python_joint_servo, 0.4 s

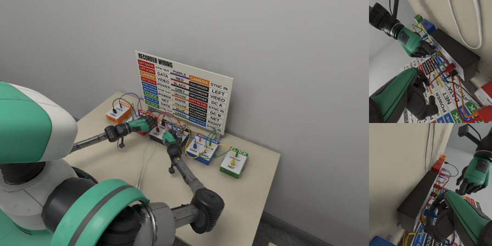R joints 53 28 -85 78 -39 -14 24, 604 3 69, 93 1 -38, -1 100 -2, 5, tips 18 32 107, 18 60 109, 7 45 62, -10 43 56, -22 41 51. L joints 12 33 -30 95 13 0 -68, 594 153 143, 99 15 -7, -15 99 1, 15, tips 17 -26 106, 17 -68 107, 7 -44 74, -10 -40 66, -21 -39 60. Torso joints 318. Base. Camera -26 -421 917, 61 36 -70, 50 -87 -1
right.servo_j([0.923, 0.492, -1.478, 1.365, -0.677, -0.245, 0.411])
right.gripper.move(0.005)
right.move_thumb(0.018, 0.032, 0.107)
right.move_index(0.018, 0.060, 0.109)
right.move_middle(0.007, 0.045, 0.062)
right.move_ring(-0.010, 0.043, 0.056)
right.move_little(-0.022, 0.041, 0.051)
left.servo_j([0.217, 0.573, -0.530, 1.666, 0.231, -0.008, -1.194])
left.gripper.move(0.015)
left.move_thumb(0.017, -0.026, 0.106)
left.move_index(0.017, -0.068, 0.107)
left.move_middle(0.007, -0.044, 0.074)
left.move_ring(-0.010, -0.040, 0.066)
left.move_little(-0.021, -0.039, 0.060)
torso.move(0.318)
base.move(0.000, 0.000, 0.000)

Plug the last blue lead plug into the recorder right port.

right.servo_j([0.911, 0.487, -1.467, 1.353, -0.693, -0.237, 0.414])
right.gripper.move(0.000)
right.move_thumb(0.018, 0.038, 0.104)
right.move_index(0.020, 0.051, 0.104)
right.move_middle(0.006, 0.045, 0.062)
right.move_ring(-0.010, 0.043, 0.055)
right.move_little(-0.021, 0.041, 0.052)
left.servo_j([0.220, 0.573, -0.531, 1.664, 0.231, -0.010, -1.195])
left.move_middle(0.007, -0.044, 0.075)
